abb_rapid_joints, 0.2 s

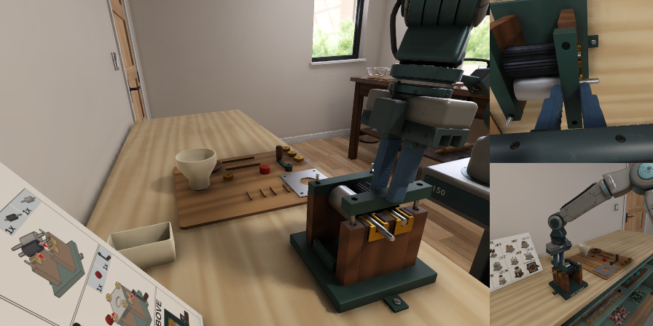R joints 14 22 37 101 -21 53 34, 560 131 165, 17 0 -99, 3 100 0, 19. Torso joints 491. Base. Camera 824 374 342, -25 -89 -39, -95 30 -6
MoveAbsJ [13.5,22.5,37.3,101.2,-21.2,53.2,33.9], vmax, fine, tool0;
g_MoveTo 19.3;
Set_torso [491.1];
Set_base [0.0,0.0,0.0];

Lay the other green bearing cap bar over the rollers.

MoveAbsJ [13.3,22.3,37.2,101.4,-21.2,53.1,34.3], vmax, fine, tool0;
g_MoveTo 9.3;
